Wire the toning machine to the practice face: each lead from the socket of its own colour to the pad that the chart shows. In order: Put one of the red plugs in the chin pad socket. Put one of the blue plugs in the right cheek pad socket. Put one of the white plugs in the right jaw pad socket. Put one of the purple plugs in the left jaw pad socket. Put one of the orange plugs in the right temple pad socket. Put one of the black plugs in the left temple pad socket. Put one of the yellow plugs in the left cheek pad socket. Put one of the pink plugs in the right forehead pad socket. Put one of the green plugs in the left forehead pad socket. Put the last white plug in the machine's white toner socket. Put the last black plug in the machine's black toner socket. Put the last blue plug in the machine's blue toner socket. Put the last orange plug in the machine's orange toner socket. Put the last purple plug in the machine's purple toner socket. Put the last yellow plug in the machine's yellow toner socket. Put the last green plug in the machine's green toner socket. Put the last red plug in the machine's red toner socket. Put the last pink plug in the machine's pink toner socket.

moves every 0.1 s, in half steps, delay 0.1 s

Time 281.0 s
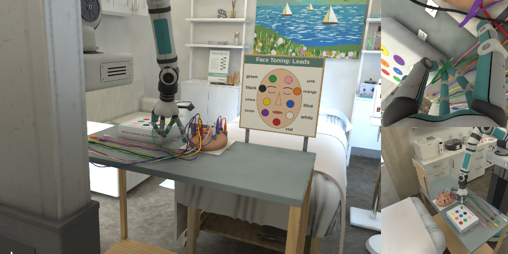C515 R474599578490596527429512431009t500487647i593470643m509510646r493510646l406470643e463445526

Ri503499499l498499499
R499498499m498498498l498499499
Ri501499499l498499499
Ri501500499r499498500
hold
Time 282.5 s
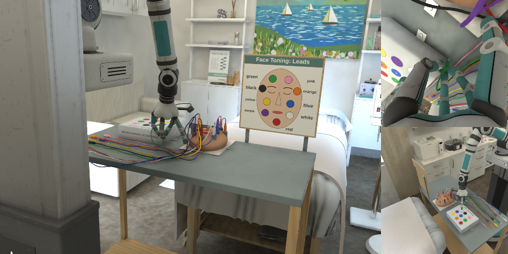C515 R474600578490596527429512431009t500488646i597469641m508511647r492510646l403469641e463445526

R497500500
Rt500504498m497496497r502497498
hold
hold
R504484493t500507496m496494496r503495497
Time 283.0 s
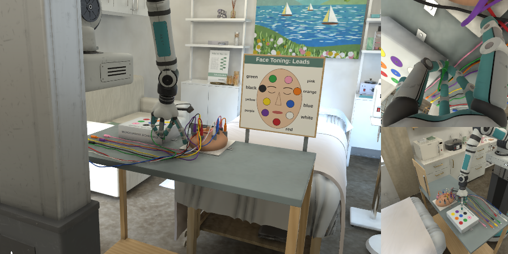C515 R474600578490596527429512431009t500488646i597469641m508511647r493510646l403469641e463445527

R510464484t500509495i497501502m494493495r504494496l503501502
R509432479i495501503l505501503
R507406479t500509495i494501503r505494496l505502503
R507394487500498500500i496501502m495492495l505502503
R510402498497490500500i497501501
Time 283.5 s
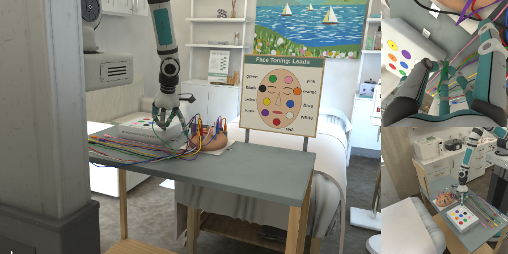C515 R476581575490596527429513430008t500489646i591470644m508511646r493510646l408470644e460430516

R526432514494472497500
R547466526493450496500
R567490534490430493500
R580496541490416490500
R586498544490410487500
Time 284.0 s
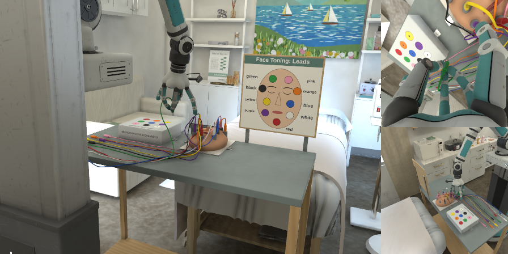C515 R489571582485598513474509404008t500489646i590471644m508511646r493510646l410471645e464433516

R583498544491410486500
R581498542495410485500
R581498542500412483500
R577498541501416484500
R571504538503422486500
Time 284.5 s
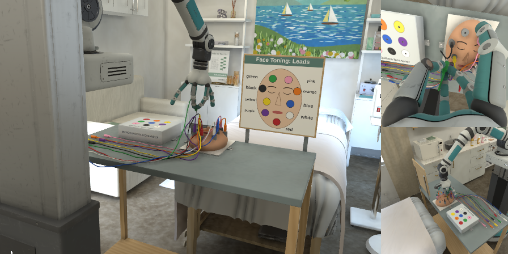C515 R510571593493600500548503412008t500489646i590471644m508511646r493510646l410471645e471449524

R551524527503442489500
R530546515504464493500
R513552507503484497500
R504542501501496499500
R500522497
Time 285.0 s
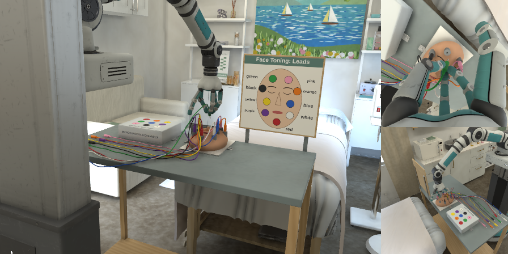C515 R520581599500600500578500437008t500489646i590471644m508511646r493510646l410471645e475461528

hold
hold
R499498499
hold
hold
hold
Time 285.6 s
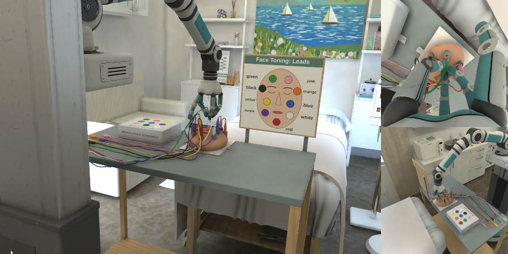C515 R520583599500600500578500437008t500489646i590471644m508511646r493510646l410471645e475462528

R497498497
hold
hold
hold
R499512499t500508496i499500501m495493496r504495497l501500500
R499524499t500507496m496494496r503495497
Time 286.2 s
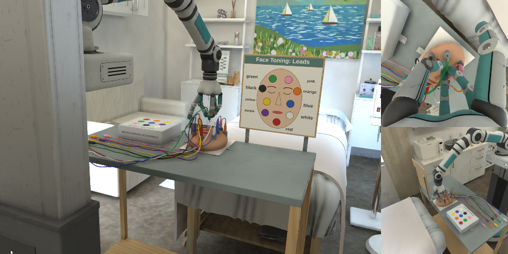C515 R520585599500600500577500437008t500489646i589471645m508511647r493510646l411471645e475462528

R499524499t500506497m496494497
R500514500m496495497r503496498
R503506500
R506500503t500505497i501500499m497495497l499500500
R507500504i502500499l498499499
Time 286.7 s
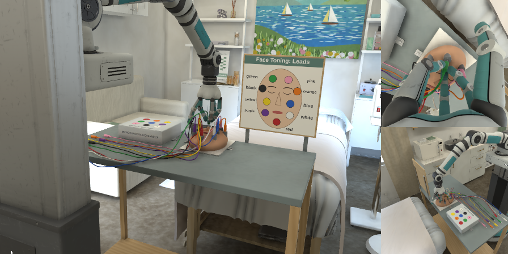C515 R520588599500600500578500437008t500489646i589471645m508511647r493510646l410471645e475466529

R509502505
hold
Ri502499499r503497498l498499499
Rt500504498
hold
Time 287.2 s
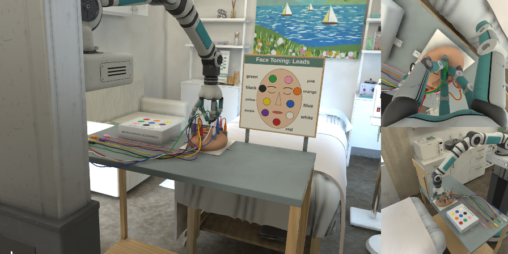C515 R521588600500600500577500437008t500489646i592470644m508511647r493510646l408470644e476467529

Rt500507496i503499499m496493495r505495496l497499499
R501500499t500516490i505499498m491486490r510488491l496499498
Rt500526481i503499499m486478483r515481483
R501498499t500528478i499500500m484476480r516479481l501501500
Rr516479481l503501502
R500504497i498501501l504501502
